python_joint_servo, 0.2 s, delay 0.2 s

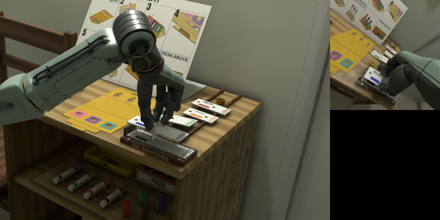R joints 40 14 112 28 -100 -42, 524 -236 71, 0 -1 -100, 98 22 -1, 25, tips 19 35 148, 30 77 149, 9 81 150, -14 51 68. Torso joints 584. Camera -122 -898 537, 65 63 -43, 73 -68 9
arm.servo_j([0.702, 0.237, 1.960, 0.497, -1.745, -0.726])
arm.gripper.move(0.025)
arm.move_thumb(0.019, 0.035, 0.148)
arm.move_index(0.030, 0.077, 0.149)
arm.move_middle(0.009, 0.081, 0.150)
arm.move_ring(-0.014, 0.051, 0.068)
torso.move(0.584)

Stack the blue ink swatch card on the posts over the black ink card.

arm.servo_j([0.702, 0.228, 1.951, 0.492, -1.726, -0.728])
arm.gripper.move(0.010)
arm.move_thumb(0.020, 0.042, 0.147)
arm.move_index(0.030, 0.076, 0.149)
arm.move_middle(0.008, 0.076, 0.148)
